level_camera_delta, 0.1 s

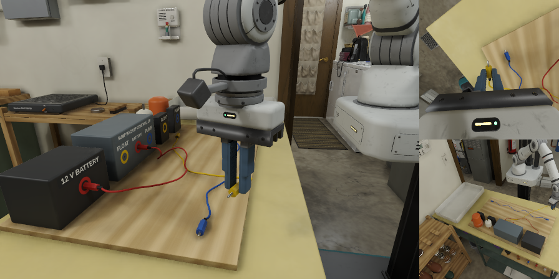R 38 186 341, 0 100 1, -82 0 57, 13. Base. Camera 308, -1 33 94, 100 2 0

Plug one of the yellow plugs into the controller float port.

R473504537500517500487 B500500500
